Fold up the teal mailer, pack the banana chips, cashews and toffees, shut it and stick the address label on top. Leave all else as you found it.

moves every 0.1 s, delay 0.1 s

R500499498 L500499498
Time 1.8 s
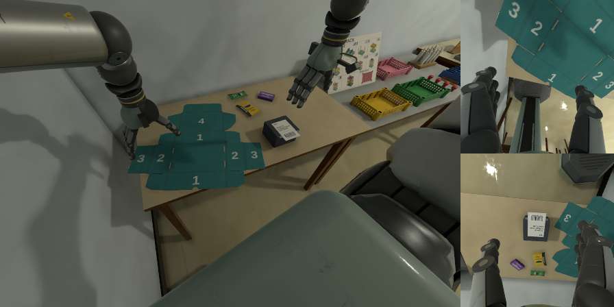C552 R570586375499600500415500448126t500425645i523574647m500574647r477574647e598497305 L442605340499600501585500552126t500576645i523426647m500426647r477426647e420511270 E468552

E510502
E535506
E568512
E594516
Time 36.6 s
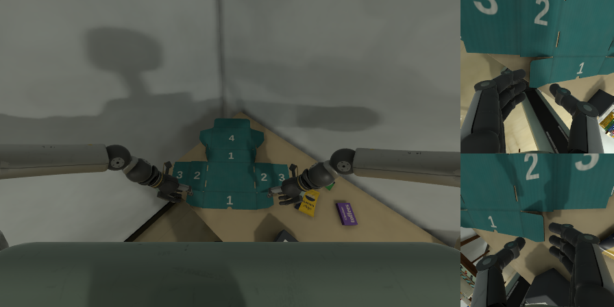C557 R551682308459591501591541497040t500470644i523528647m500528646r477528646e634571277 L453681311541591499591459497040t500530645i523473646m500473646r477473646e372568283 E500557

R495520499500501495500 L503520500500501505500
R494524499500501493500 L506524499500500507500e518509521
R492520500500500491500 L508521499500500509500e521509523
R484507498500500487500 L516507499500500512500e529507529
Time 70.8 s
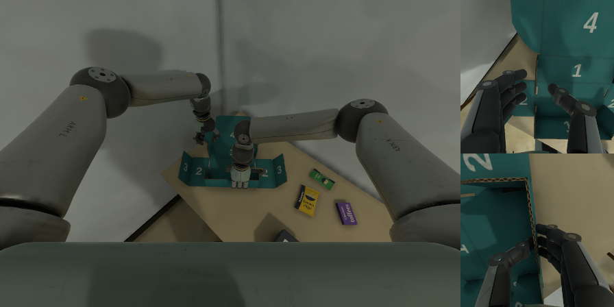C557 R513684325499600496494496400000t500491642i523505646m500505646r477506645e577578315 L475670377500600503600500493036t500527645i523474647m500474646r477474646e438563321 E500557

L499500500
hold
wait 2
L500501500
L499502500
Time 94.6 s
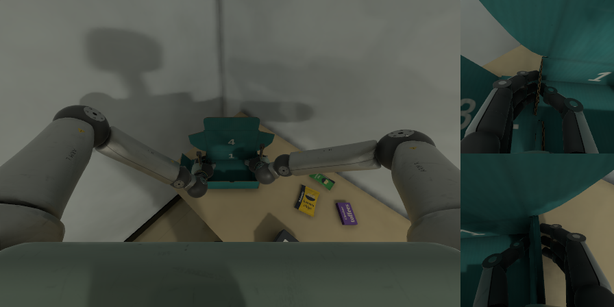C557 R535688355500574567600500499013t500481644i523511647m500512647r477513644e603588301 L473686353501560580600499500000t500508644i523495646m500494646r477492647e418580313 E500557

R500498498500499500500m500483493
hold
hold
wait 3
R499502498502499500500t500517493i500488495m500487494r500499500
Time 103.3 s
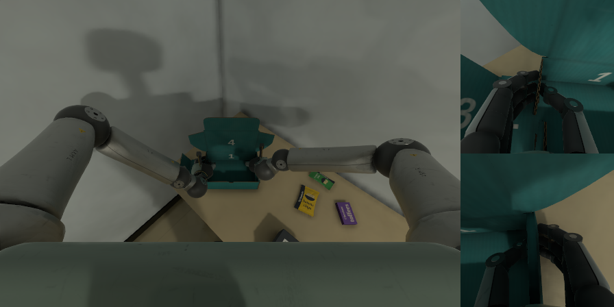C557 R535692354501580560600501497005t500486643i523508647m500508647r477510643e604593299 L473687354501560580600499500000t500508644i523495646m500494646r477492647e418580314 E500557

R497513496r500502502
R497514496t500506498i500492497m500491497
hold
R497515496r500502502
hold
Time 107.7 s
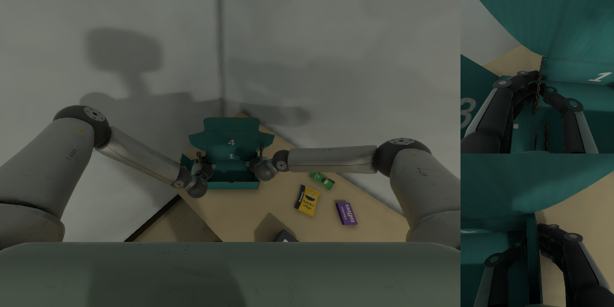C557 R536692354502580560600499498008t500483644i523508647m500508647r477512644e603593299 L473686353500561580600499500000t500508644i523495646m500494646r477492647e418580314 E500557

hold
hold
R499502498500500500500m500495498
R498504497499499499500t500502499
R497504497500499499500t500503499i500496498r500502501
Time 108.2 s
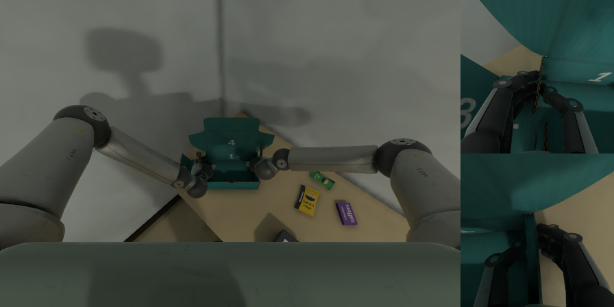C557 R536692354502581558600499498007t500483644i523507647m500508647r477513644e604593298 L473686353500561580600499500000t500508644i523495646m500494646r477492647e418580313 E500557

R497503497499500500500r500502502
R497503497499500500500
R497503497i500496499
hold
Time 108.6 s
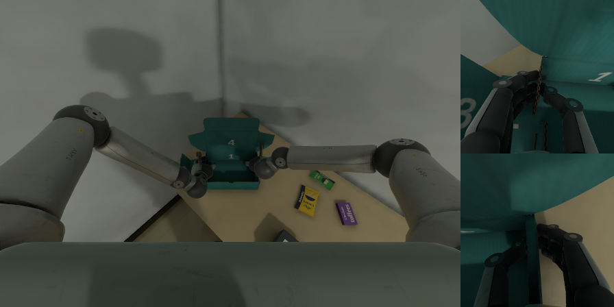C557 R536692353503582557600498498006t500484644i523508647m500508647r477513644e603593298 L472686353500561580600499500000t500508644i523495646m500494646r477492647e418580313 E500557

hold
R499500500500500500500
hold
R499500500r500501501
Rm500496499
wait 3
R499500500
Rt500502500i500498499m500497499
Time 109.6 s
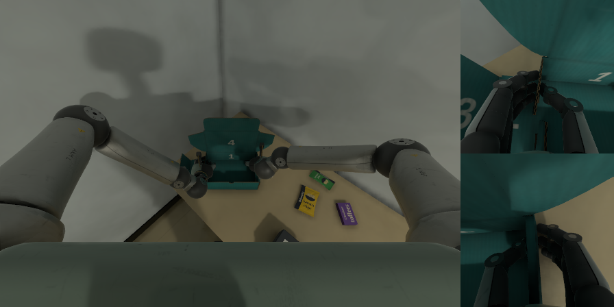C557 R536692353503582557600498498006t500484644i523507647m500507647r477513645e603593298 L472686353500561580600499500000t500508644i523495646m500494646r477492647e418580313 E500557

Rt500501500i500499500m500499500r500501500
Rt500499500i500501500m500501500 L500510492498501501500
L500510492497501501500
Rt500499500i500501500m500501500r500502501
Rt500499500r500501500
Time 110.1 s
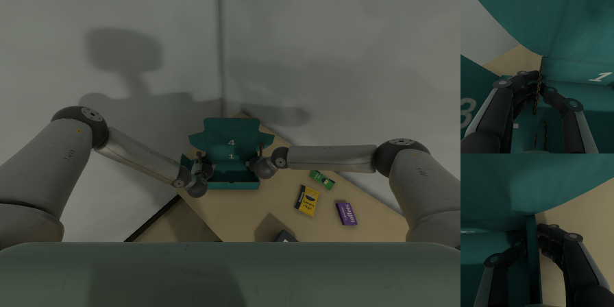C557 R536691353503582557600498498009t500482644i523509647m500509648r477514645e603593298 L473686353500561579600499500000t500508644i523495646m500494646r477492647e417580313 E500557

Rr500501500
Rm500500499 L499510492497501501500
Rr500501500
Rt500500499
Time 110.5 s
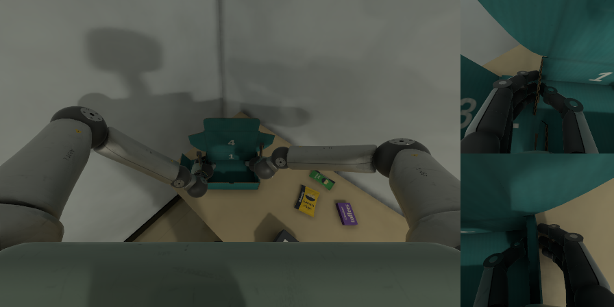C557 R536692353503582557600498498011t500481644i523509647m500509647r477514645e603593298 L473686352500562579600500500000t500508644i523495646m500494646r477492647e417580313 E500557

hold
hold
L500510492498501500500
R501500499
Rt500501500
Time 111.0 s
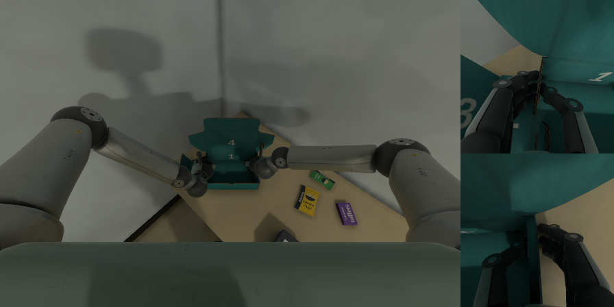C557 R536692353503582557600498498011t500481644i523509647m500509647r477515645e603593298 L473686352500562579600499500000t500508644i523495646m500494646r477492647e417580313 E500557

R501500499500499500500t500502500
hold
R500500499500500500500
Rt500499501i500498499m500499500r500504502
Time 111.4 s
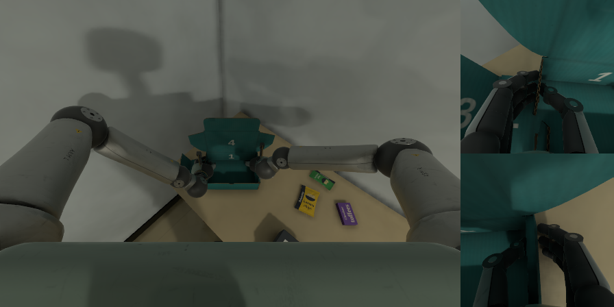C557 R536692353502582557600498499011t500481644i523509647m500509647r477515645e604593298 L473686352500562579600499500000t500508644i523495646m500494646r477492647e417580313 E500557

R499502499t500498501i500495499m500496500r500500502
R498503498t500498501m500495500r500499502
R498504497i500499500
Rm500499499r500497501
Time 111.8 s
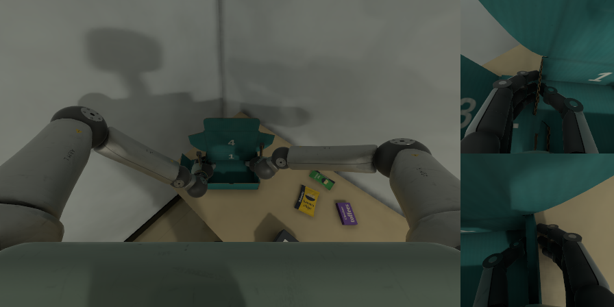C557 R536691354503582557600498498011t500479645i523507647m500507648r477514646e603593299 L473687353500562579600499500000t500508644i523495646m500494646r477492647e417580313 E500557

Rm500500499r500497501
R497505498
Rr500496501
Ri500499499
hold
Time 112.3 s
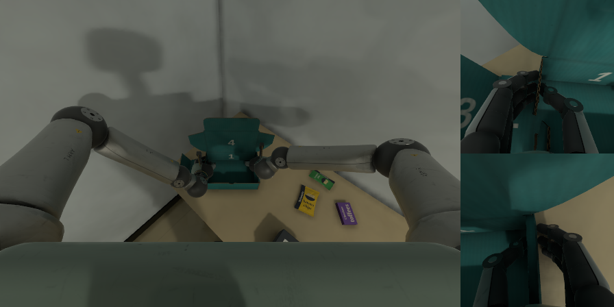C557 R536691354503582557600497499012t500478645i523508647m500508647r477514647e603593299 L473687353500562579600499500000t500508644i523495646m500494646r477492647e417580313 E500557

Rr500495500
hold
hold
Rr500495500
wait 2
Rr500498500
Rt500510497i500495498m500495498r500495499
Rt500519493i500490496m500490496r500490497
Rt500524489i500487494m500487494r500486495
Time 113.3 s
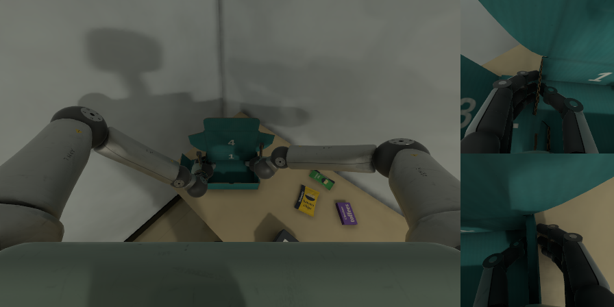C557 R536691354503582557600497498005t500483644i523506646m500506646r477513646e603593299 L473686353500562579600499500000t500508644i523495646m500494646r477492647e417580313 E500557

Rt500519491i500487494m500488494r500486495
Rt500519491i500485493m500485493r500493498
hold
Rr500495498
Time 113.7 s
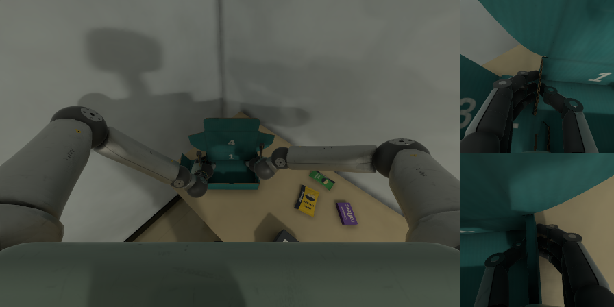C557 R536692354503582557600498498004t500485643i523506646m500506646r477507644e603593299 L473686353500562579600499500000t500508644i523495646m500494646r477492647e417580313 E500557

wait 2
Rt500517492i500488495m500488495r500496499
R497507497503499501500t500514494i500490496m500490496r500498500
R497510497507499501500t500511496r500499501
R497512497508499500500t500510496i500492497m500492497r500497500
R497513496508500500500t500509496m500493497r500498500
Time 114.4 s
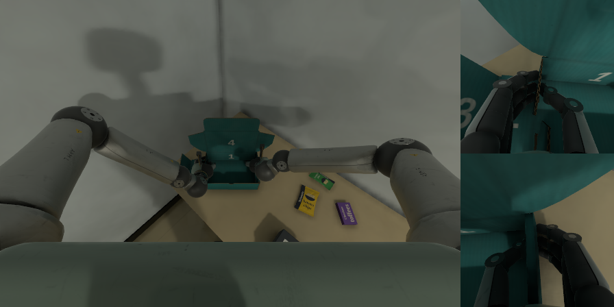C557 R536692354502579561600499498004t500484644i523506647m500506646r477507644e604592299 L472687353500562579600499500000t500508644i523495646m500494646r477492647e417580313 E500557

Rt500509496i500493497r500499500
R497513496507500499500t500508497m500494498
Rr500499501
R497514496i500494498
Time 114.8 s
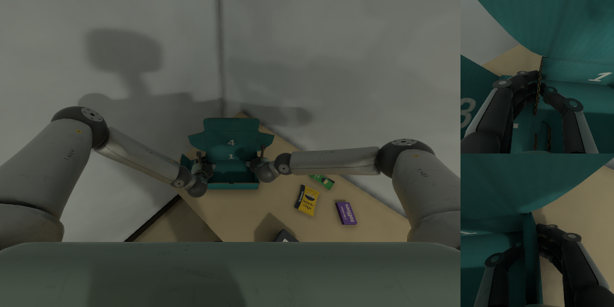C557 R536692354500578562600502497005t500484644i523506647m500507646r477508644e604593298 L472687353500562579600499500000t500508644i523495646m500494646r477492647e417580314 E500557

Rt500507498
R497515496
R497516496
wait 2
R497514496505499495500
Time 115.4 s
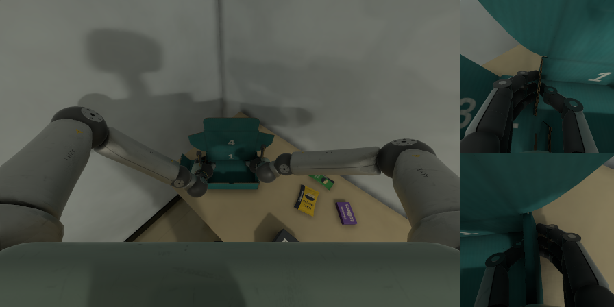C557 R536692355500578562600503497005t500484644i523506647m500507647r477508644e605592299 L472687353500562579600499500000t500508644i523495646m500494646r477492647e417580314 E500557

R497513496504499494500
R496511495503499495500
R495509495502501498500
R495507495502501498500t500507497
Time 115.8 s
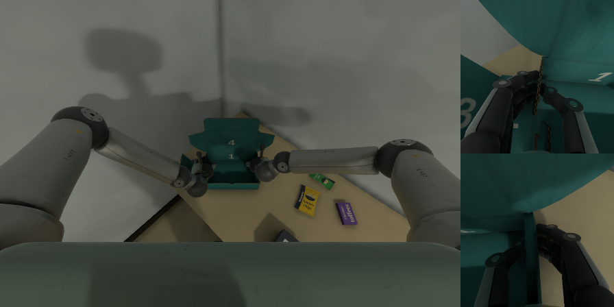C557 R536692354502580561600499498005t500484644i523506647m500506647r477507644e604593298 L473687353500562579600499500000t500508644i523495646m500494646r477492647e417580313 E500557

R495506495501501498500 L499510493
R495505495
hold
hold
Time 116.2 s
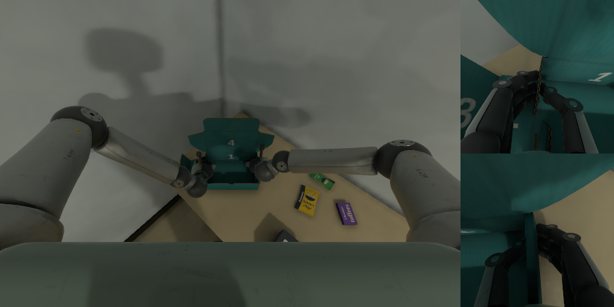C557 R536691353503580560600498497005t500484644i523506647m500506647r477507645e604593298 L472686352500562579600499500000t500508644i523495646m500494646r477492647e417580313 E500557

R495505496
R495504496501500498500
R494504496
R494503497501501498500
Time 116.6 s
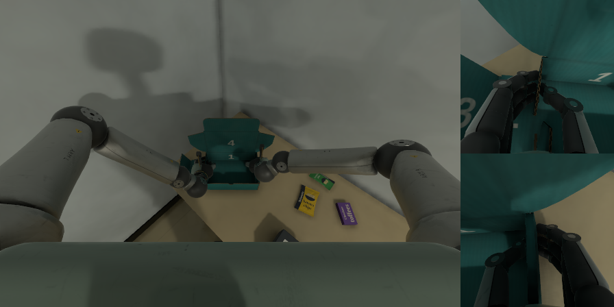C557 R536691353503580560600497498005t500484644i523506647m500506647r477507645e603593298 L472686352500562579600499500000t500508644i523495646m500494646r477492647e417580313 E500557

R494503497
hold
hold
R494505497505501499500
R493509496512501499500
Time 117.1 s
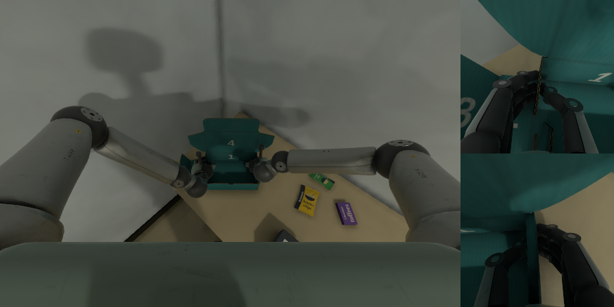C557 R535691353504579561600497498005t500484644i523506647m500506647r477507645e603593298 L472686352500562579600499500000t500508644i523495646m500494646r477492647e417580313 E500557

R494512495514501499500
R495515495
R495516494
hold
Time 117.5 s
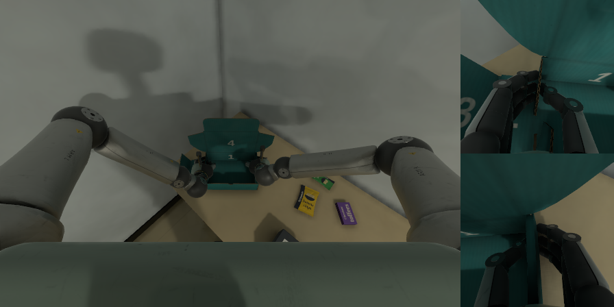C557 R535691354501575566600501497005t500484644i523507648m500507647r477508646e604592299 L472687353500562579600499500000t500508644i523495646m500494646r477492647e417580314 E500557

hold
hold
R500500501500500500500 L500500500500500500500
hold
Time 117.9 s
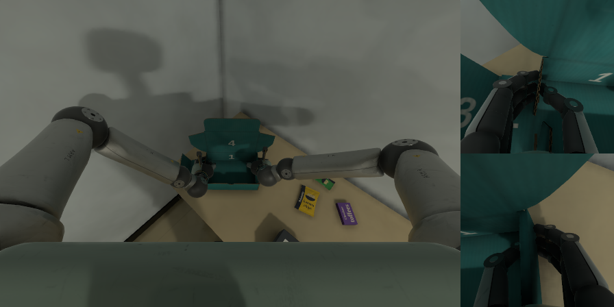C557 R537692353501576565600503495005t500481645i523503646m500504646r477506644e606592298 L473687353501562579600499500000t500508644i523495646m500494646r477492647e417580314 E500557

hold
hold
L498502499
Re496503500
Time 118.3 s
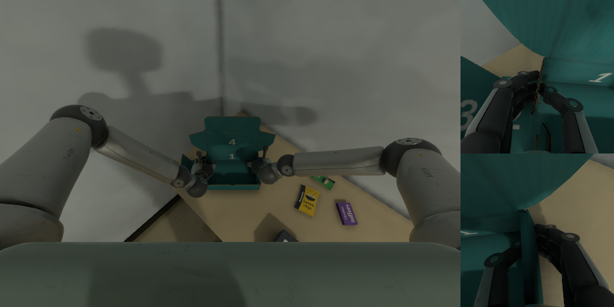C557 R537691352500578563600504495005t500482644i523504646m500505646r477507645e606591297 L473686352501562579600499500000t500508644i523496646m500494646r477491647e417579313 E500557

R497500500500500498500 L499502499501500500500
R498499500498501497500 L499503499502500500500
R497499500500501496500 L499503499502500500500
R497499500501501495500t500508497r500498499 L499503499502500500500
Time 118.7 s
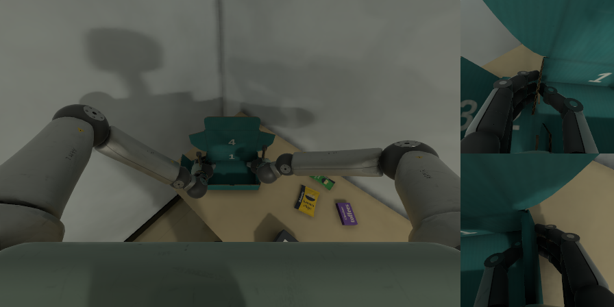C557 R537691352502579561600501495005t500482644i523504646m500505646r477507645e605593296 L473686352501560580600499500000t500508644i523496646m500494646r477491646e419579313 E500557

R497499500501501494500i500495498 L499504499503500500500
R497500500501501495500
Rt500509497r500499500
Ri500494497
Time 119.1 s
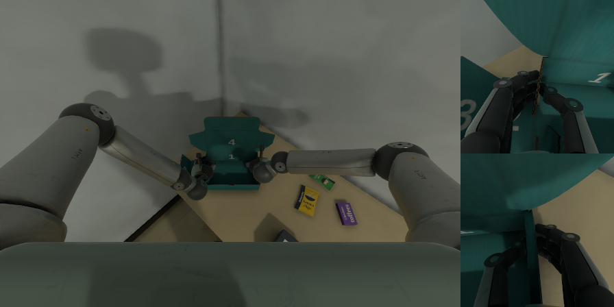C557 R536691352507579561600495495005t500482644i523505647m500505646r477506645e603595297 L473686352501558581600499500000t500508644i523495646m500494646r477492646e421579314 E500557

hold
hold
R498501500503501498500
R498502501504501498500
R498503501505501498500
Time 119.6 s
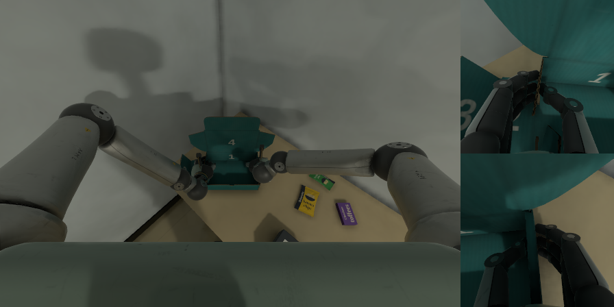C557 R536691352507579561600494495005t500482644i523505647m500505646r477506645e603595297 L473686352501558581600499500000t500508644i523495646m500494646r477492646e421579314 E500557

R498504501506501498500
R498505501507501498500
R498505502508502498500
Ri500495498
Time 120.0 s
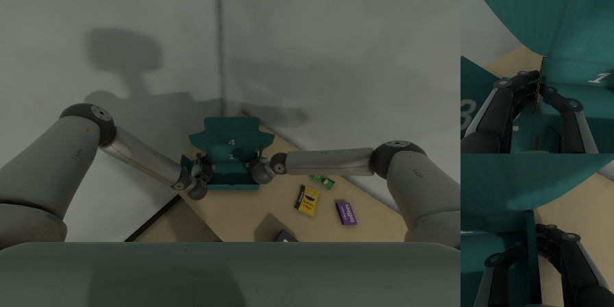C557 R537691353508577563600494496005t500482645i523505647m500505646r477506645e602594298 L473686353501558582600499500000t500508644i523495646m500494646r477492646e421580315 E500557

R498506501
hold
hold
R498507501509501498500
R498507502510501498500
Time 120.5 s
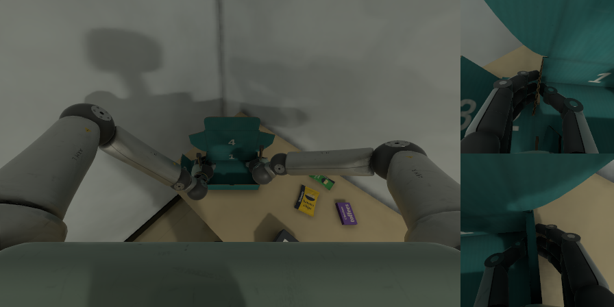C557 R537691353508577564600494495005t500482645i523505647m500505646r477506645e602594299 L473686353501558582600499500000t500508644i523495646m500494646r477492646e421580315 E500557

R498509502511502498500
R498510501512502498500
R498511501512501498500 Lr500512495
R498513501512501497500
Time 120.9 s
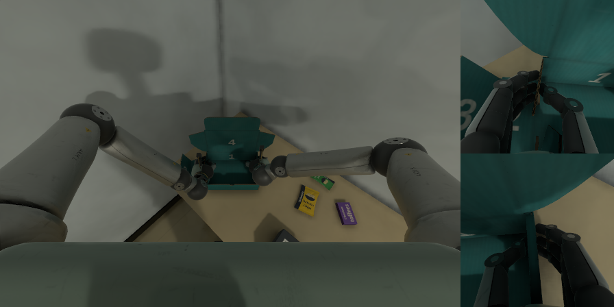C557 R537690354507574567600495495005t500483645i523505647m500505646r477506645e602593300 L473686353501558582600499500000t500508644i523495646m500494646r477492646e421580315 E500557

hold
R501500500500500500500 L501500500 B500500500
Lt500478487i500508495r500517492 B500500500
R494494520509495493500r500506505 B500500501
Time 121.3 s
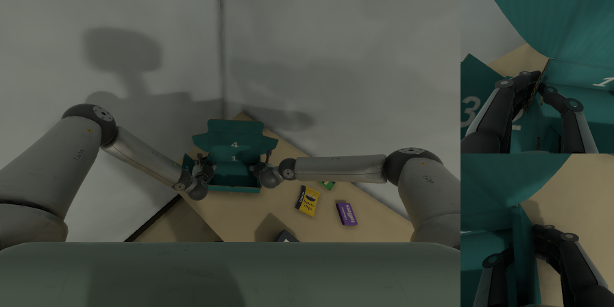C557 R539693349504580560599502490006t500478646i523501645m500501645r477502641e606595296 L473686353501558582600499499000t500508644i523497646m500493647r477489647e422580315 E500557

R498497508r500500501 Li500512494m500512494r500514494
hold
R499498500505502499500m500498499r500501501
Ri500498499
